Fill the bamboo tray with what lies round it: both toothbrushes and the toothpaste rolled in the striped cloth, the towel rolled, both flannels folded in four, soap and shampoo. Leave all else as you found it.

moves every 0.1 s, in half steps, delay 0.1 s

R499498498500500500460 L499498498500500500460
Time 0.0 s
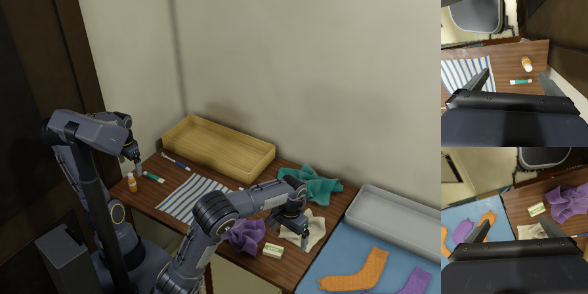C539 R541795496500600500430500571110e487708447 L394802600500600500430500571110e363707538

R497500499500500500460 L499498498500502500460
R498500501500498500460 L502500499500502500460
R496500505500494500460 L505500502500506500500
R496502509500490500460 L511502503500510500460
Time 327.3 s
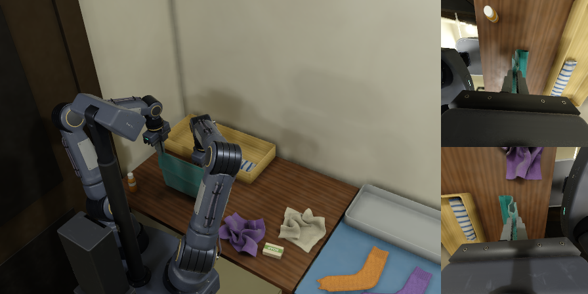C539 R475790576504600505444506418008e492709500 L426790609503600505557494582008e365708558

R502496503
hold
hold
hold
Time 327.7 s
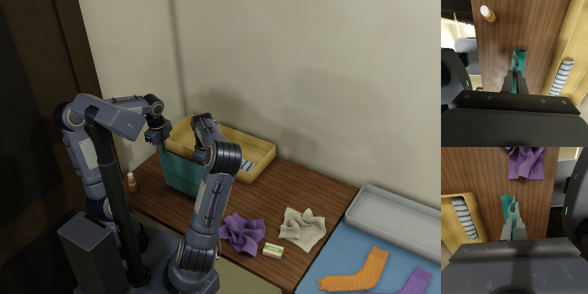C539 R475789577504600505444506418008e492709501 L427789610503600506557494582008e366708560

hold
hold
hold
hold
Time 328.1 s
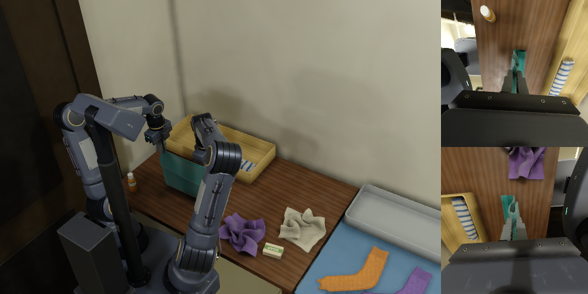C539 R475789577504600505444506418008e492709501 L427789610503600506557494582008e366708560

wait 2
R503492501 L501494502
R506486505502500499500 L505488507502500499500
R512480514 L512482514
R515476519503502498500 L515480519502500496500
R520478522 L519482524
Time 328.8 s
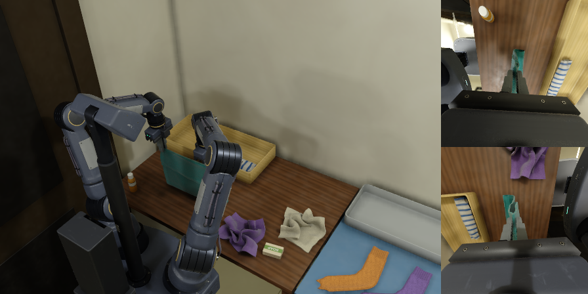C539 R476787579504600506444507418008e492710501 L428787612504600506557493582008e367708561

R520482525503500498500 L518486526
R526492533 L524492535502500499500
R529500538 L527500539503500498500
R532506543502500499500 L532506543
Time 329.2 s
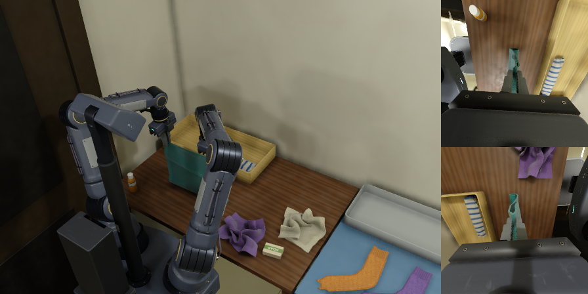C539 R481784585505600507443509418008e493711505 L432785618505600507557491582008e370709565

R535508547504500499500 L535510547503500498500
R535518547506500498500 L533520548503500498500
R534532545 L531530544505500497500
R530548540503500498500 L528546541
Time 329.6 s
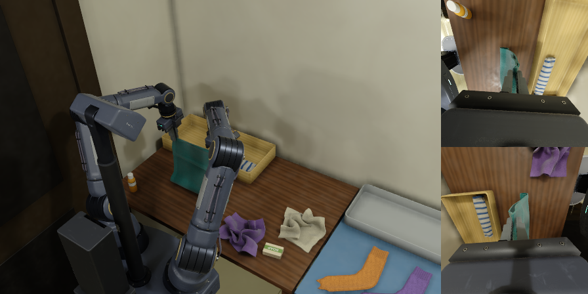C539 R488786594506599509443511418008e494714512 L439787628507599508557489582008e376712573

R529558538503500498495 L527558539506498498500
R527562535503500498500 L527564535
R523562530503500498500 L523560530503500498500
R520558525 L519556528
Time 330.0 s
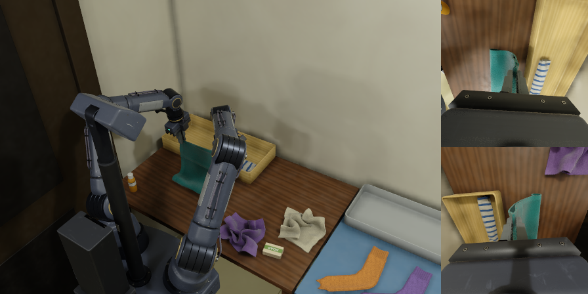C539 R494797603507599511444513418008e496720521 L445799636508599511556486582008e383717582

R518550522 L516552523
R516548520 L516548520
R514548517 L514548517
R511548512 L509546513
